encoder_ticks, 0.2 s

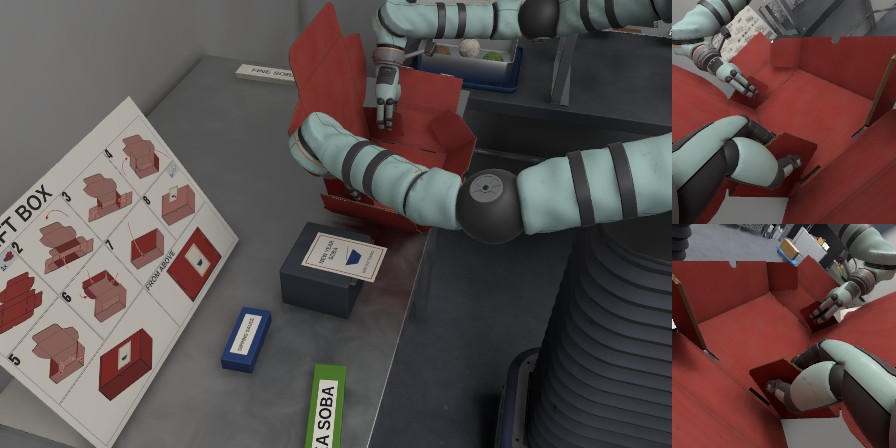R joints 60 34 -34 55 119 -98 -40, 578 -169 851, -5 1 -100, 2 100 1, 0, tips 21 40 101, 17 49 106, 4 49 106. L joints 70 27 -50 48 123 -87 -43, 584 77 851, -5 -1 -100, 3 100 -1, 0, tips 21 -41 101, 17 -49 106, 0 -48 105. Torso joints 245. Base. Camera 356 907 1556, 22 -71 -67, -96 -29 -1
2728,2433,1664,2677,3397,933,1589,0,21,40,101,17,49,106,4,49,106,2839,2356,1479,2598,3450,1063,1557,0,21,-41,101,17,-49,106,0,-48,105,245,0,0,2048

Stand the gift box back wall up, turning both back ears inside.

2754,2414,1667,2612,3387,934,1557,0,20,68,82,16,20,90,4,32,96,2863,2329,1485,2522,3447,1055,1518,0,20,-67,82,16,-21,90,4,-34,97,245,0,0,2048
